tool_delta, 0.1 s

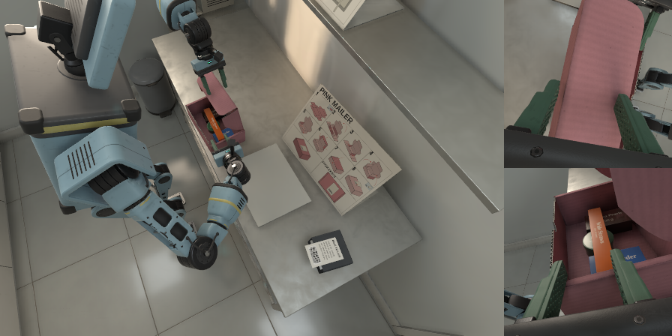R -132 980 596, -41 32 85, 90 -1 44, 48. L -135 832 740, 22 90 -37, -86 0 -51, 60. Base. Camera 1071, 0 90 43, 100 0 0

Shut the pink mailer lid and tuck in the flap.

R489498503501497503499 L493516515502500500499 B500500500
